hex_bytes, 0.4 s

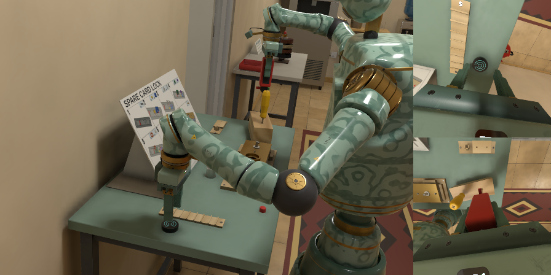R 257 366 1614, -1 100 0, 2 0 100, 42. L -38 553 895, -1 100 0, -25 0 -97, 55. Base. Camera 613, 3 37 93, 100 -8 0

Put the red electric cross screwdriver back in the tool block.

801807864800800800B6A80080080080080080080B800800800
